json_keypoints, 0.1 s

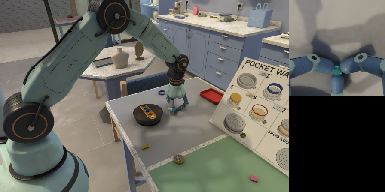R 534 -100 -1, 0 0 -100, -22 -98 0, 12, tips 0 -13 132, 12 7 132, -12 7 132. Camera -71 -554 534, 58 64 -51, 72 -69 -5
{"arm": {"points": [534.2, -100.0, 119.4, 537.4, -84.5, -0.6, 530.5, -115.4, -0.6], "thumb": [0.0, -13.4, 131.9], "index": [12.4, 7.0, 131.8], "middle": [-11.9, 7.1, 131.9]}}

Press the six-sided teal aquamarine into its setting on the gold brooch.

{"arm": {"points": [534.2, -100.0, 123.4, 536.0, -90.1, 3.4, 531.9, -109.7, 3.4], "thumb": [0.0, -12.5, 130.9], "index": [9.4, 5.0, 129.8], "middle": [-8.9, 5.2, 129.9]}}
